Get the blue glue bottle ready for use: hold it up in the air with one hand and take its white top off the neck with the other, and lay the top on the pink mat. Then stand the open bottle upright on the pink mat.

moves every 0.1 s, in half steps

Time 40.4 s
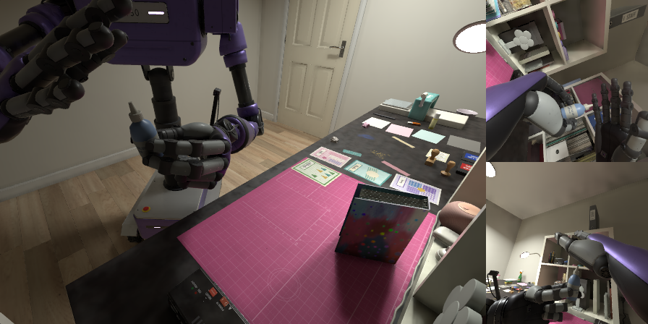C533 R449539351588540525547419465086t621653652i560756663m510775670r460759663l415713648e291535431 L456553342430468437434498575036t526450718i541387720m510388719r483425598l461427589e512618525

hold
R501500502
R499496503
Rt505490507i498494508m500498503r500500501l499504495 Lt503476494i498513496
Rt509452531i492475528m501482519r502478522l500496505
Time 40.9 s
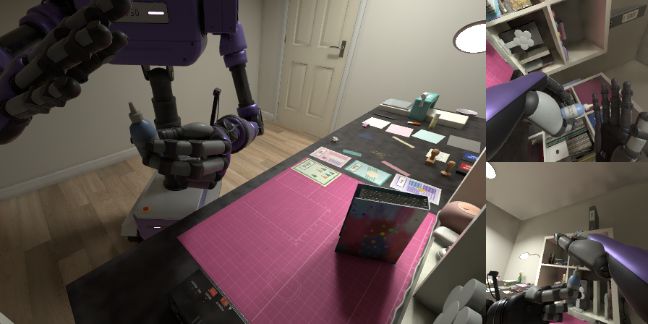C533 R449539351589539525545418465090t624646657i559751669m510773673r460758665l414716644e292536431 L456553342430468436434498575036t526450718i541387720m510388719r483425598l461427589e512618525

Rt481397559i487459539m501455537r512389548l514445536 Lm500508498
Rt420359556i486447539m501439536r520329499l538377522
Rt405385529m501443522r518355421l545369454
Rt433437502i496479510m500458511r508435412l525422423
Rt481476495i498485506m500476505r502490454l513483452 Lm500510496r499499500
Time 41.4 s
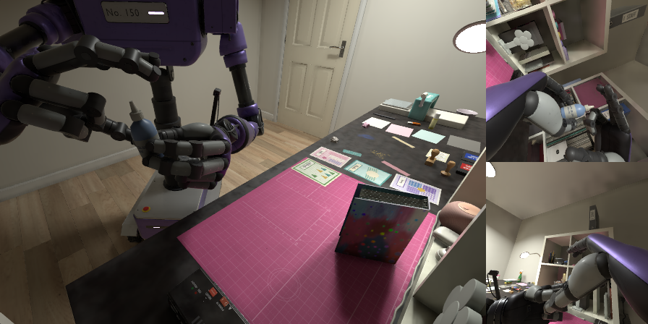C533 R449539351589539525546418465168t533486718i542691715m511690718r482570622l461567613e291536431 L456553342430468437434498575036t525450718i541387719m511387720r483425598l461427589e512618525

Rt491493498i499490504r501501489l504499488
Rl501501494 Lr500499500
Rt494500500l501502495
Rt498503501i500498501m500497500l500501496
R499494503503504501500t499510501i500490501m500489500 L501498502499504498500
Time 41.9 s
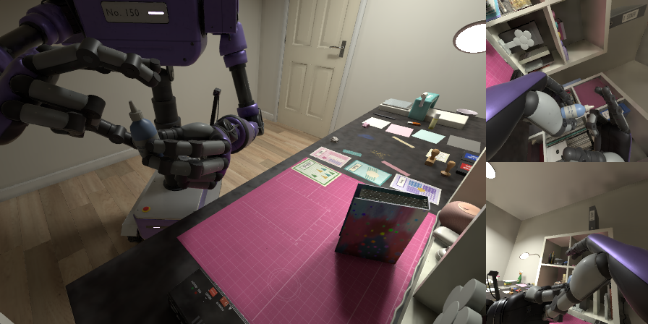C533 R449539351589538525545418465168t526483717i542680719m511681719r483571616l463568605e292536431 L456553342429468437434498575036t526450718i541387719m511388719r483425598l461427589e512618525

R497490504507510505500t500516501i500487501m500488500 L502498499497508495500
R496486505509516508500t500512501i500489500m500488500 L505498497496510493500
R494484506509520508500i500490499m500488500l501500500 L507498496495512491500
R495482503510522510500i500490499m500488500 L505498497495512491500
R496482505510522510500i500489500m500488500 L504500495497512490500
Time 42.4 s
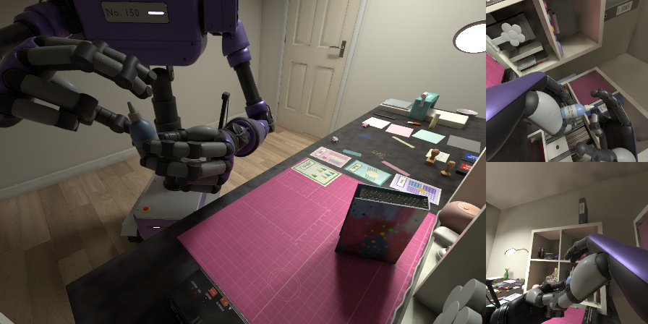C533 R449536350589544514544427448135t526498719i541659719m511659719r483571616l463568604e278532432 L456553341421470446442505581036t526450718i541388719m511388719r483425598l461427589e524613521

R496478505510522510500t500503498i500487500m500488500 L504500495497512490500
R496480505511522512500t500509499i500487500m500488500 L507496496497512490500
R497480504511520512500t500510500i500488500m500488500 L505498497497512490500
R497480504511518512500t500511500i500487500m500488500 L507498496497512490500
R497482504511518512500t500512500i500488500m500488500 L504498495498512488500
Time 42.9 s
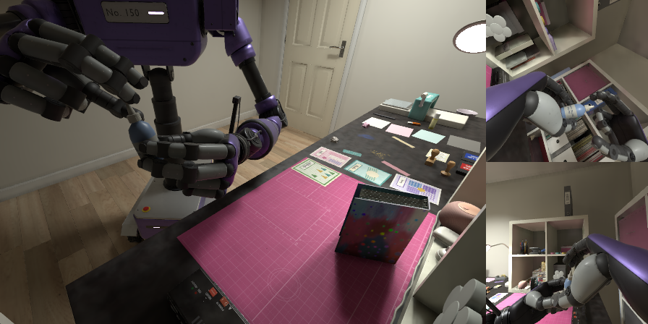C533 R447533350586551502537439430101t526511718i541637719m511639719r483571616l463568604e267516432 L457554340414474457453513587036t526450718i541387719m511388719r483425598l461427589e538605515

R499480503511520512500t500511500i500488500m500488500 L504500495498512488500
R500482504512520514500t500511500i500488500m500488500 L505496497497510490500
R500482504512518516500t500511500i500489500m500488500 L505498497498510492500
R499482503512518516500t500511500i500489500m500488500
R501482502512518516500t500512500i500489500m500488500
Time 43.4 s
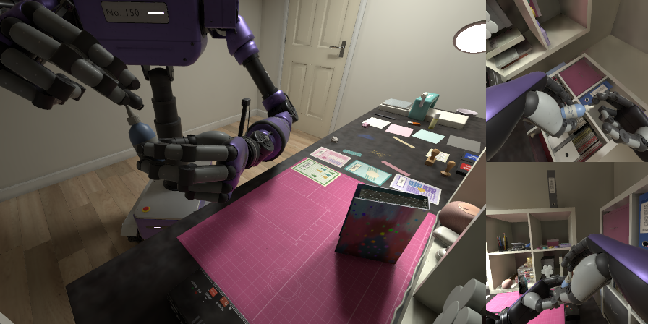C533 R447529349581559491526452416063t526529718i541619719m511619719r483571616l463568604e267490431 L457554339409478465461518591036t526450718i541388719m511388719r483425598l461427589e548597509

R501482502512520516500t500512500i500495500m500495500
R501482502514520517500t500512500i500495500m500495500e561364511 L499496503501500497500
R502484503514520517500t500512500e573364516
R501482502513520518500t500512500
R502484503513520518500t500504499i500497499m500497499r499500499
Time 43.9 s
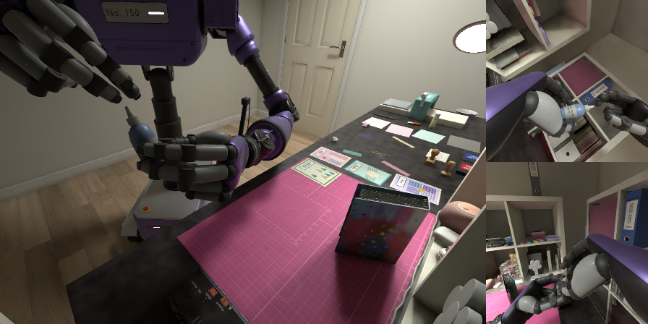C533 R446526348572568484512466407037t527549718i541612719m511612719r483571616l463568604e277460434 L457554339409479465462518591036t526450718i541388719m511388719r483425598l461427589e550596509

R501482502513520518500t500502500i500499500m500499500r499500500 Lt505476494m499510496r499500499
R503484501513520518500t500503500m500499500e586406530
R503482501513522518500t500511498i499497499m500497499r500500496l500501497e579436522
R504484503514522517500t500501500i500501500m500501500r500499500l501500500e569464512
R504486503514522517500t500499501r500500501l500500501e564486503
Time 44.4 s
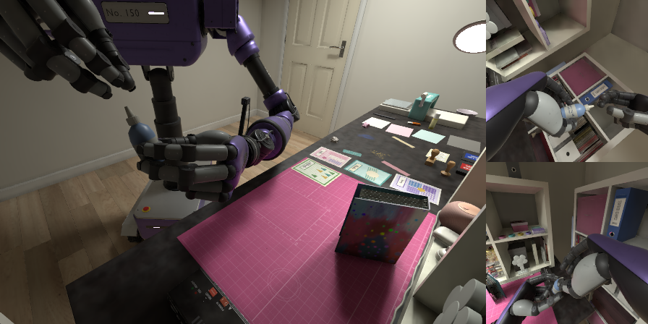C533 R445523347560578481495480402030t527554717i541610719m511610719r482570615l463568603e292440441 L457554339409479465462518591036t527450718i541387719m511388719r482425598l461427589e550596509

R505486502513520515500r500500502e564492500
R507488501512520514500
R509486500512520514500l501500500
R507488501512520514500e570512495
R508492498512522514500e564538483
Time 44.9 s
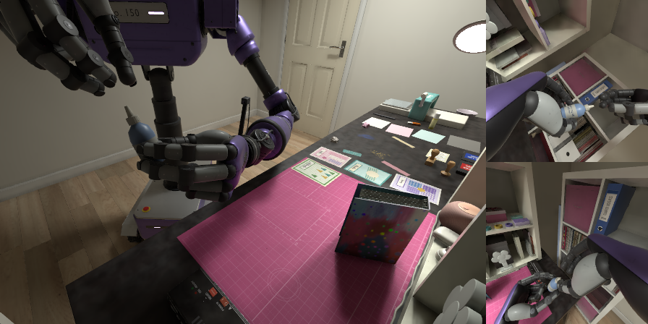C533 R444521346546587481476492403033t527552718i541612719m511612719r482570616l463568604e307435444 L457554340409479465461518591036t527450718i541387719m511388719r482425598l461427589e550595509

R510496497512522514500e564554475
R511502496511520512500e565562473
R513506495510518510500e569568472
R515518494509516508500e565576473
R517530493506512506500e558580472
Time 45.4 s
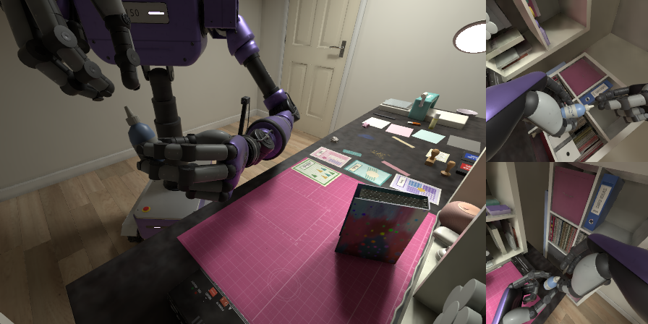C533 R446524345533593485459500409033t527552718i541612719m511612719r482570616l463568604e322445440 L457554340409479465461518591036t527450718i541387719m511388719r482425598l461427589e550595509

R519538494502508503500e542586472
R518538495e528582473
R514534497e514572476
R511528499e509564479
R509520500e509556483
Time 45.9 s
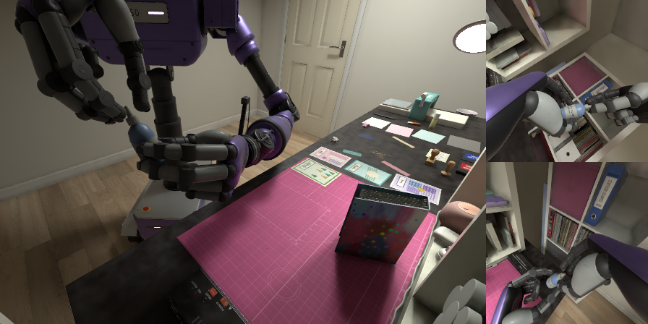C533 R449533343531594484456499410033t527552718i541612719m511612719r482570616l463568604e328459435 L457554339409479465462518591036t527450718i541387719m511388719r482425598l461427589e550595509

R509516500e511548487
R507514501e514548488 Lt503476493i499512497
R505510502e508548489
R503506501
hold
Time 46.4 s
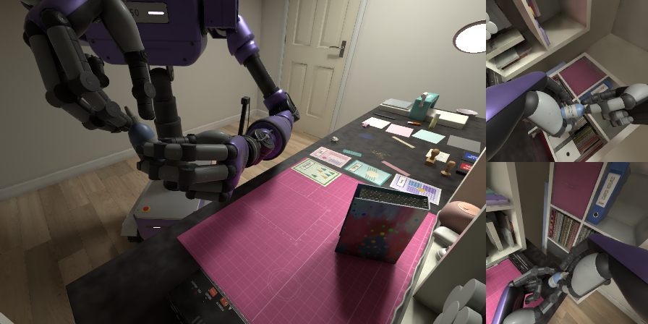C533 R450536342532593484457499410033t527552718i541612719m511612719r482570616l463568604e328466433 L457554339409479465462518591036t526450718i542387719m511388719r482425598l461427589e550595509

hold
Rt500504499i500498500m500498500e506530494
R501498502t500507499i500496500m500496500
Ri500496500m500495500
Ri500496500m500495500
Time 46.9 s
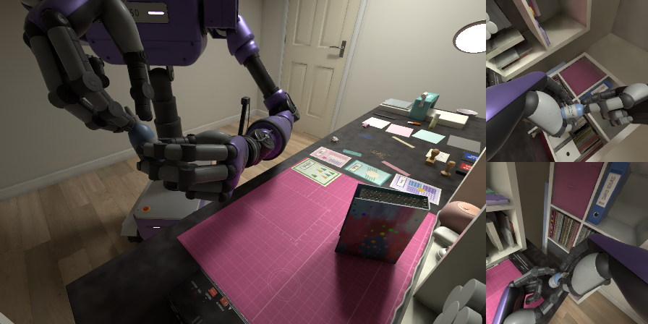C533 R451536342532593484457499410022t527558717i541608719m511607719r482570616l463568604e328468433 L457554339409479465462518591036t526450718i542387719m511388719r482425598l461427589e550595509

Rt500502500i500496500m500495500
Rt499502500i500496500m500495500
Rt499503500i500495500m500495500
Rt500503500i500495500m500495500
Rt500498500i500495500m500499500
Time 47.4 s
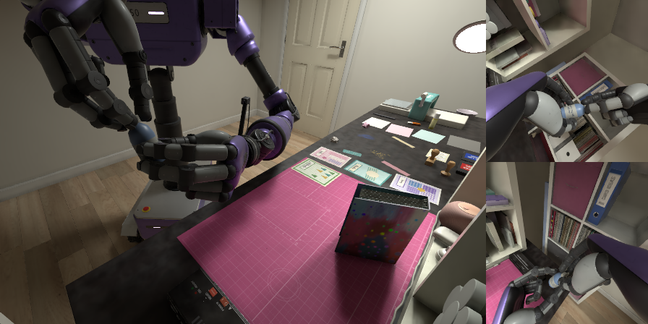C533 R451536342532593484457499410013t526560718i542600719m511600720r482570616l463568604e328468433 L457554339409479465462518591036t526450718i542387719m511388719r482425598l461427589e550595509

Rt500498500i500495500m500501500
Ri500495500
Ri500495500
Rt500503499i499498499m500498499 Lt502482496i499509498m500508497
Rt501509498i499497498m500495498r500501496l501501497 Lt501494499i500503499m500503499
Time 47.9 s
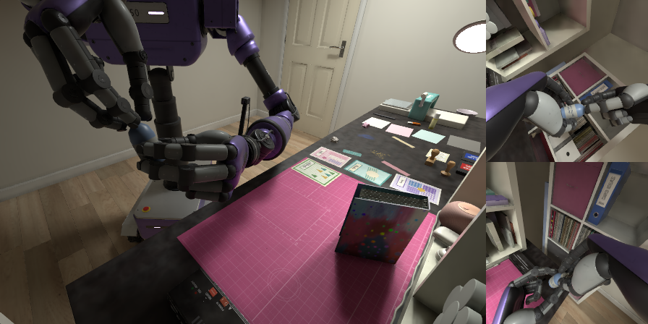C533 R451536342532593484457499410012t526559717i541595719m511601719r482570616l463568604e328468433 L457554340409479465462518591036t526450718i542387719m511388719r482425598l461427589e550595509

Rt501511497i499496498m500495498r500500495l501501495 Lt500501500i500499500m500499500l500500501
Rt501511497m500495498r500500495 Lt500502500i500498500m500498500l500500501
Rt501512497i499494498m500494497r500500495l501501496 Lt500502500i500497500m500497500l501500500
Rt501513497i498493498m499493497r500501495l501501496 Lt501503500i500496500m500496500l501500500
Rr500501495l501501496 Lt501511500i500489500m500488500r500503507l502503506
